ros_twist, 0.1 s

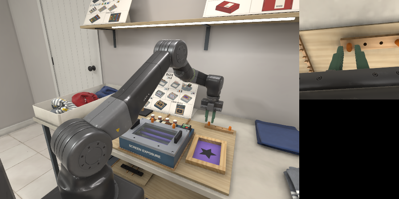R 732 -223 859, 0 0 -100, -1 -100 0, 23. Base. Camera -158 -326 1286, 82 46 -34, 49 -87 0

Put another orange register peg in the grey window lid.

twist: {linear: {x: 0.007, y: 0.003, z: -0.036}, angular: {x: 0.00, y: 0.00, z: 0.00}}
gripper: {position: 0.023}
cmd_vel: {linear: {x: 0.000, y: 0.000}, angular: {z: 0.00}}
